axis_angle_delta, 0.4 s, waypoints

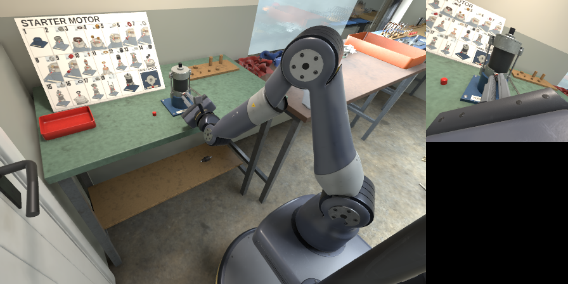R 624 176 918, 100 -1 1, -2 -80 60, 9. Base. Camera 2 481 1353, 59 -43 -69, -51 -85 9

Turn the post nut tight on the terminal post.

position: -0.1 0.0 -0.1; rotation: -0.17 0.98 -0.13 0.4; gripper: 1.9
base: 0.0 0.0 0.0
